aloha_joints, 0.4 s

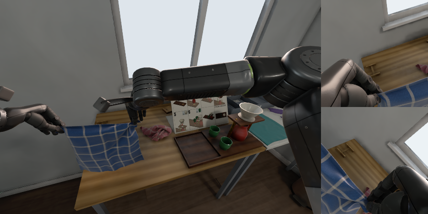R joints 124 20 -101 107 74 -66 73, 485 33 1057, 11 2 -99, 93 35 11, 0, tips 15 42 124, 19 54 127, 4 51 126, -12 43 120, -27 49 109. L joints 87 77 -56 125 79 -70 66, 452 262 1075, 15 -40 -90, -98 -15 -9, 0, tips 13 -44 124, 22 -49 125, 3 -49 125, -12 -47 122, -28 -49 109. Torso joints 245. Base. Camera 125 -11 1353, 82 -13 -55, -14 -99 1
[1.510, 1.346, -0.984, 2.184, 1.374, -1.223, 1.146, 0.00, 0.013, -0.044, 0.124, 0.022, -0.049, 0.125, 0.003, -0.049, 0.125, -0.012, -0.047, 0.122, -0.028, -0.049, 0.109, 2.162, 0.355, -1.761, 1.861, 1.298, -1.153, 1.272, 0.00, 0.015, 0.042, 0.124, 0.019, 0.054, 0.127, 0.004, 0.051, 0.126, -0.012, 0.043, 0.120, -0.027, 0.049, 0.109, 0.245, 0.000, 0.000, 0.000]

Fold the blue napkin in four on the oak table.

[1.470, 1.424, -0.988, 2.286, 1.373, -1.179, 1.191, 0.00, 0.019, -0.072, 0.110, 0.019, -0.032, 0.117, 0.005, -0.041, 0.121, -0.012, -0.048, 0.122, -0.028, -0.049, 0.109, 2.165, 0.368, -1.786, 1.971, 1.253, -1.162, 1.376, 0.00, 0.018, 0.069, 0.111, 0.020, 0.034, 0.118, 0.005, 0.042, 0.121, -0.012, 0.043, 0.120, -0.027, 0.049, 0.109, 0.245, 0.000, 0.000, 0.000]
